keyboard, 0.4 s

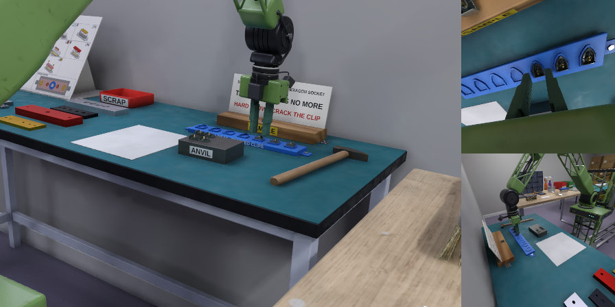R 84 311 1162, -4 100 0, 80 3 -60, 25. Camera 338, 1 30 95, 100 -5 0

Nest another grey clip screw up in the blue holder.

> a22 r17 s18 e15 z2
